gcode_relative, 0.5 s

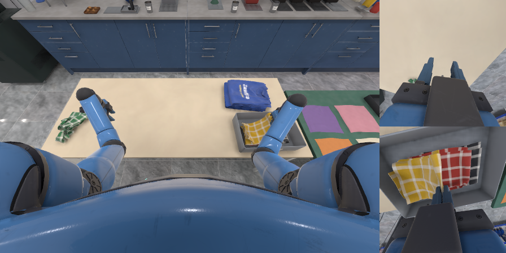R 486 -527 167, 2 -10 -99, 4 -99 10, 6. L 543 509 165, 11 1 -99, -98 -17 -11, 45. Base. Head 0 62. Camera 95 0 863, 47 0 -88, 0 -100 0

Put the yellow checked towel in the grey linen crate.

T1 G91 G1 X0.3 Y-49.6 Z-41.8 A3.9 B1.0 C0.1 S6.1
